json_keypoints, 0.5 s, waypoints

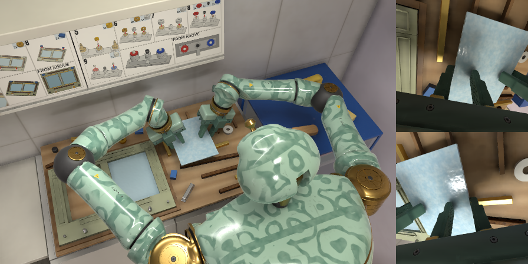R 521 -12 926, 0 32 -95, -1 -95 -32, 30. L 521 96 925, 0 -33 -94, 0 -94 33, 30. Base. Camera -155 283 1938, 55 -21 -81, -35 -94 1
{"right": {"points": [520.6, -50.5, 1039.0, 521.2, 12.0, 933.6, 520.8, -35.1, 917.4]}, "left": {"points": [521.3, 136.1, 1038.1, 521.3, 72.9, 933.1, 521.2, 119.7, 916.7]}, "base": [0.0, 0.0, 0.000]}

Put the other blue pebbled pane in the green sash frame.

{"right": {"points": [519.8, -48.0, 1039.3, 520.2, 15.5, 934.7, 519.9, -30.0, 918.3]}, "left": {"points": [520.7, 133.2, 1038.1, 520.5, 69.1, 933.9, 520.5, 114.2, 917.3]}, "base": [-2.7, 5.8, 0.021]}
